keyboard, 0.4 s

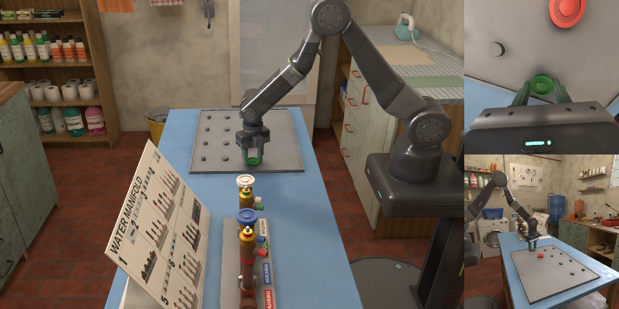R 53 768 1207, 0 100 0, 90 0 45, 47. Base. Camera 791, -1 52 85, 100 3 0

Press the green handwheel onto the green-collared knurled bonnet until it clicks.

> r25 s6 q2 x10
